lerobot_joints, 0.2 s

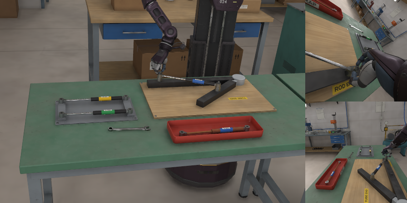R joints 79 71 -123 108 -156 55 -70, 430 -375 69, -1 0 -100, 81 -59 -1, 11, tips 14 23 91, 15 57 91, 5 36 62, -9 34 53, -19 33 48. Torso joints 808. Base. Camera 2118 -576 843, -87 9 -48, 7 100 6
{"j1.pos": 79.0, "j2.pos": 71.0, "j3.pos": -122.6, "j4.pos": 107.7, "j5.pos": -156.0, "j6.pos": 55.0, "j7.pos": -70.4, "grip.pos": 14, "thumb_x.pos": 14.2, "thumb_y.pos": 22.6, "thumb_z.pos": 90.7, "index_x.pos": 14.7, "index_y.pos": 56.7, "index_z.pos": 91.4, "middle_x.pos": 5.3, "middle_y.pos": 36.4, "middle_z.pos": 61.6, "ring_x.pos": -8.5, "ring_y.pos": 34.4, "ring_z.pos": 52.8, "little_x.pos": -18.6, "little_y.pos": 33.2, "little_z.pos": 47.6, "t1.pos": 808.3, "forward.pos": 0.0, "left.pos": 0.0, "turn_left.pos": 0.0}

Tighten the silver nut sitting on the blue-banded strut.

{"j1.pos": 79.6, "j2.pos": 77.5, "j3.pos": -122.6, "j4.pos": 103.6, "j5.pos": -156.1, "j6.pos": 29.1, "j7.pos": -99.8, "grip.pos": 7, "thumb_x.pos": 14.7, "thumb_y.pos": 26.5, "thumb_z.pos": 90.6, "index_x.pos": 14.7, "index_y.pos": 51.7, "index_z.pos": 91.4, "middle_x.pos": 5.3, "middle_y.pos": 36.4, "middle_z.pos": 62.1, "ring_x.pos": -8.5, "ring_y.pos": 34.2, "ring_z.pos": 55.1, "little_x.pos": -18.2, "little_y.pos": 32.4, "little_z.pos": 49.9, "t1.pos": 805.3, "forward.pos": 0.0, "left.pos": -0.1, "turn_left.pos": 0.0}
